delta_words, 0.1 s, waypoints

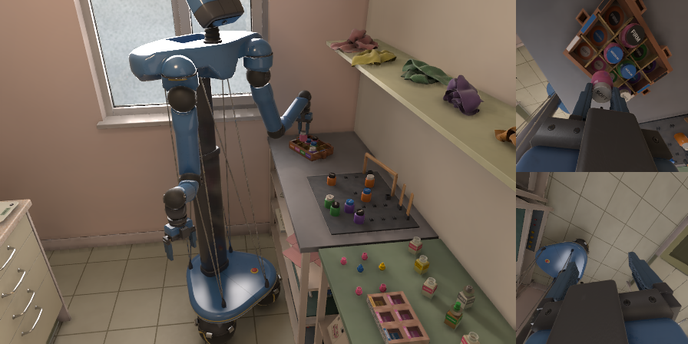R -306 955 1079, 0 100 -7, -70 -5 -71, 94. L 261 940 2117, 2 100 1, 93 -1 -37, 35. Base. Camera 1947, -1 50 87, 100 2 0

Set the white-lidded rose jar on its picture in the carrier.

R near 1 tipaway 0 L left 6 down 8 away 17 tipnear 1 tipleft 1 close 35 B500500500
